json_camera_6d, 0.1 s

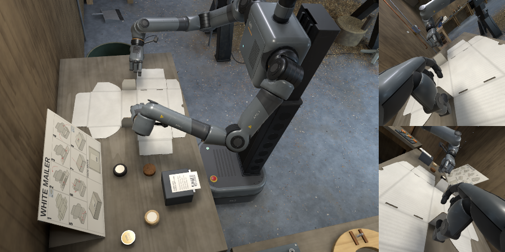R -259 -269 1457, -12 81 58, -1 58 -81, 24, tips 17 18 108, 26 74 109, 6 44 75, -13 41 67. L -217 -30 1283, -18 36 91, 25 92 -32, 24, tips 17 -18 107, 26 -74 109, 6 -44 75, -13 -40 66. Base. Camera 1105, 10 -61 -79
{"right": {"position": [-0.259, -0.269, 1.457], "rotation": [0.993, 0.104, 0.064, -0.008, 0.580, -0.815], "gripper": 0.024, "thumb": [0.017, 0.018, 0.108], "index": [0.026, 0.074, 0.109], "middle": [0.006, 0.044, 0.075], "ring": [-0.013, 0.041, 0.067]}, "left": {"position": [-0.217, -0.030, 1.283], "rotation": [0.952, -0.170, 0.256, 0.249, 0.915, -0.316], "gripper": 0.024, "thumb": [0.017, -0.018, 0.107], "index": [0.026, -0.074, 0.109], "middle": [0.006, -0.044, 0.075], "ring": [-0.013, -0.040, 0.066]}, "base": [0.000, 0.000, 0.000]}

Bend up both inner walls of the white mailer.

{"right": {"position": [-0.244, -0.300, 1.498], "rotation": [0.994, 0.083, 0.072, 0.007, 0.608, -0.794], "gripper": 0.025, "thumb": [0.017, 0.018, 0.108], "index": [0.026, 0.075, 0.109], "middle": [0.006, 0.043, 0.075], "ring": [-0.013, 0.041, 0.066]}, "left": {"position": [-0.190, 0.012, 1.268], "rotation": [0.958, -0.161, 0.238, 0.239, 0.906, -0.350], "gripper": 0.025, "thumb": [0.017, -0.018, 0.107], "index": [0.026, -0.075, 0.109], "middle": [0.006, -0.043, 0.075], "ring": [-0.013, -0.040, 0.066]}, "base": [0.000, 0.000, 0.000]}
